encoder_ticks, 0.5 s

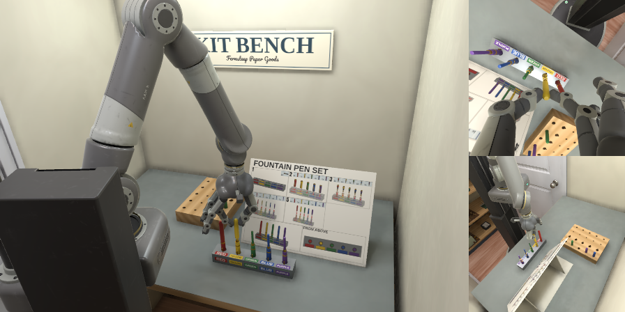R joints 41 23 -3 133 -2 30 -157, 331 -252 168, -1 4 -100, -18 98 5, 9, tips 0 -19 176, 30 95 176, 0 14 178, -30 99 175. Torso joints 884. Base. Camera -603 -365 875, 89 10 -45, 8 -100 -6
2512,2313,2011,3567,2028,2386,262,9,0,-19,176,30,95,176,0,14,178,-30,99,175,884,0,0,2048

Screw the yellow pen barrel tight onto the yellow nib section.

2525,2335,2022,3572,2055,2348,367,0,0,-9,172,30,95,176,0,0,172,-30,99,175,884,0,0,2048
